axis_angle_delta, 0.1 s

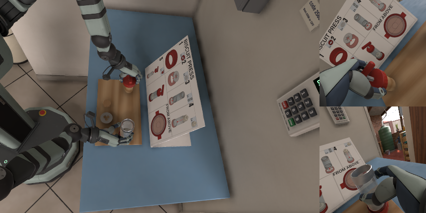R 572 86 92, 42 84 -34, 89 -45 0, 47, tips 13 10 105, 20 69 105, 6 69 105, -8 36 46. L 486 303 92, 0 -1 -100, -92 -40 0, 52, tips 13 -8 104, 18 -72 105, 3 -74 105, -11 -70 102. Base. Camera 650 -200 917, 1 48 -88, 91 35 20

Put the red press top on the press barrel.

right position: 0.0 0.0 -0.1; rotation: -0.93 -0.28 0.24 0.1; gripper: 3.2; thumb: 0.1 3.7 -1.1; index: -0.2 -1.9 -0.4; middle: -0.2 -1.8 -0.5; ring: 0.0 0.0 0.0
left position: 0.0 0.1 1.2; gripper: 3.7; thumb: 0.2 -3.6 -0.9; index: -0.1 2.2 -0.3; middle: 0.0 1.3 -0.2; ring: 0.0 0.6 -0.1
base: 0.0 0.0 0.0
